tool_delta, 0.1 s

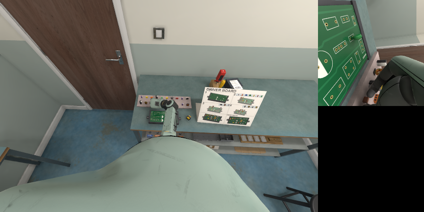R -23 906 608, 5 74 67, -100 1 7, 6, tips 19 38 149, 21 74 150, 8 53 90, -14 48 80. Base. Camera 936, 0 84 54, 100 0 0

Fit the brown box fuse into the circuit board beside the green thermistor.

R501500500500500500497t500504500i500498500m500500499r500500500 B500500500
